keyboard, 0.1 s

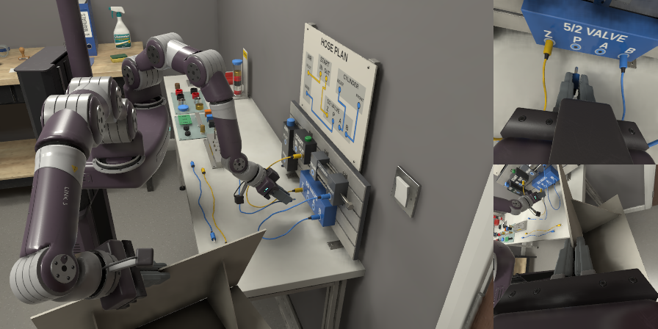R -155 537 530, 47 62 62, 38 49 -78, 7. L 123 762 1078, 71 69 16, 23 0 -97, 13. Base. Camera 847, 0 51 86, 100 0 0

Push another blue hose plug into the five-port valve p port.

R> x7 L> d7 f3 w2 x13
